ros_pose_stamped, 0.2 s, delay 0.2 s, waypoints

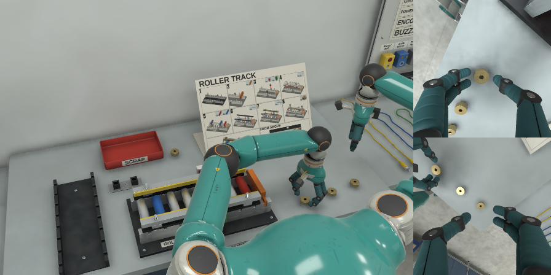R 440 -396 173, 0 0 -100, 76 -64 0, 39, tips 0 -29 145, 12 28 146, -12 27 146. L 390 -220 31, 2 0 -100, 87 50 1, 39, tips 0 28 145, 12 -28 147, -12 -28 147. Base. Camera -399 370 1003, 75 -25 -62, -31 -95 0
right_pose: {position: {x: 0.4396, y: -0.3956, z: 0.1733}, orientation: {x: -0.907, y: -0.422, z: -0.001, w: 0.001}}
right_gripper: {position: 0.0390}
right_thumb: {thumb_x: 0.0000, thumb_y: -0.0287, thumb_z: 0.1453}
right_index: {index_x: 0.0115, index_y: 0.0275, index_z: 0.1463}
right_middle: {middle_x: -0.0115, middle_y: 0.0274, middle_z: 0.1464}
left_pose: {position: {x: 0.3897, y: -0.2201, z: 0.0314}, orientation: {x: 0.501, y: 0.866, z: 0.004, w: 0.007}}
left_gripper: {position: 0.0390}
left_thumb: {thumb_x: 0.0000, thumb_y: 0.0285, thumb_z: 0.1455}
left_index: {index_x: 0.0115, index_y: -0.0277, index_z: 0.1466}
left_middle: {middle_x: -0.0115, middle_y: -0.0277, middle_z: 0.1468}
base: {forward: 0.0000, left: 0.0000, turn_left: 0.000}

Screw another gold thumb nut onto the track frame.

right_pose: {position: {x: 0.4390, y: -0.3958, z: 0.1735}, orientation: {x: -0.906, y: -0.424, z: -0.001, w: 0.002}}
right_gripper: {position: 0.0387}
right_thumb: {thumb_x: 0.0000, thumb_y: -0.0286, thumb_z: 0.1452}
right_index: {index_x: 0.0115, index_y: 0.0273, index_z: 0.1462}
right_middle: {middle_x: -0.0115, middle_y: 0.0273, middle_z: 0.1463}
left_pose: {position: {x: 0.3897, y: -0.2201, z: 0.0194}, orientation: {x: 0.504, y: 0.864, z: 0.002, w: 0.006}}
left_gripper: {position: 0.0168}
left_thumb: {thumb_x: 0.0000, thumb_y: 0.0182, thumb_z: 0.1450}
left_index: {index_x: 0.0115, index_y: -0.0178, index_z: 0.1461}
left_middle: {middle_x: -0.0115, middle_y: -0.0174, middle_z: 0.1464}
base: {forward: 0.0007, left: 0.0005, turn_left: 0.000}
